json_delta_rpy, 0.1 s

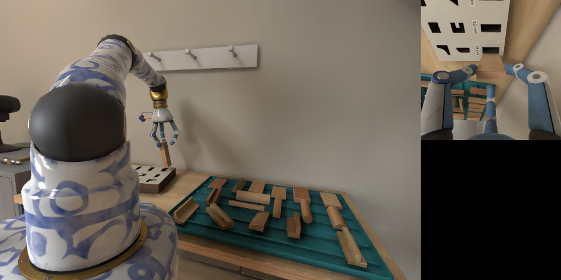R 624 233 161, 4 -13 -99, 96 -27 8, 48, tips 0 -35 147, 30 18 147, -22 13 144. Base. Camera -145 -261 314, 93 35 -15, 35 -93 3

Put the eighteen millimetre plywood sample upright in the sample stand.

{"arm": {"position": {"x": -0.2, "y": -0.6, "z": -0.7}, "rotation": {"roll": 0.4, "pitch": 0.0, "yaw": 0.0}, "grip": 0.23}}
